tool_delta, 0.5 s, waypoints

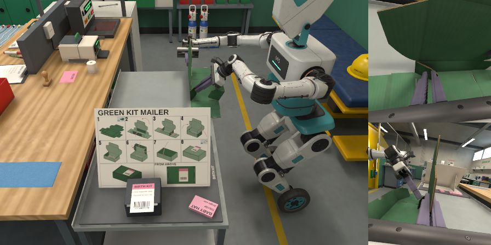R 26 768 1472, 3 -1 -100, -100 -3 -3, 2. L 73 830 1306, -67 71 22, 0 -30 95, 10. Base. Camera 1691, 0 63 78, 100 0 0

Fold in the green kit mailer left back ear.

R491500500500500502498 L491472466524535526550 B500500500
